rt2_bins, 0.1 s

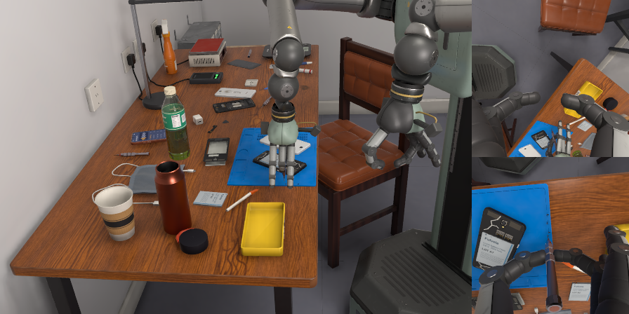R 539 -55 61, 3 -2 -100, 52 85 0, 5, tips 0 -13 129, 23 81 144, 0 10 131, -23 81 144. L 473 287 217, 18 1 -98, 98 -2 18, 26, tips 0 23 129, 23 -102 129, 0 -21 131, -23 -102 129. Base. Camera 1066 996 770, -30 -81 -49, -92 39 -8

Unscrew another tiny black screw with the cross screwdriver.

0 128 128 128 128 128 128 255 128 128 128 128 128 128 128 128 128 128 128 128 128 128 128 128 128 128 201 128 128 128 128 128 128 128 128 128 128 128 128 128 128 128
